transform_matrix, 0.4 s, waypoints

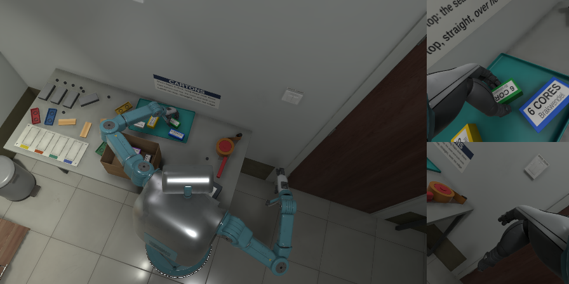R 460 -330 192, 31 14 -94, 85 39 34, 96, tips 15 -12 123, 21 106 124, 4 106 126. L 526 375 26, -14 -22 -97, -99 5 13, 52, tips 15 -13 125, 21 -81 126, 4 -80 125. Base. Camera -189 -176 1758, 38 14 -91, 51 -86 8
right matrix: -0.417 0.854 0.310 0.460 0.909 0.391 0.144 -0.330 0.001 0.342 -0.940 0.192; gripper: 0.096; thumb: 0.015 -0.012 0.123; index: 0.021 0.106 0.124; middle: 0.004 0.106 0.126
left matrix: -0.022 -0.990 -0.141 0.526 -0.975 0.052 -0.218 0.375 0.223 0.133 -0.966 0.026; gripper: 0.052; thumb: 0.015 -0.013 0.125; index: 0.021 -0.081 0.126; middle: 0.004 -0.080 0.125
base: 0.000 0.000 0.000

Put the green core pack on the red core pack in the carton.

right matrix: -0.417 0.854 0.310 0.460 0.909 0.392 0.144 -0.329 0.001 0.342 -0.940 0.192; thumb: 0.015 -0.013 0.124; index: 0.021 0.105 0.124; middle: 0.004 0.106 0.125
left matrix: -0.021 -0.989 -0.143 0.526 -0.975 0.052 -0.217 0.375 0.222 0.135 -0.966 0.025; gripper: 0.042; thumb: 0.015 -0.018 0.125; index: 0.021 -0.076 0.126; middle: 0.004 -0.075 0.125
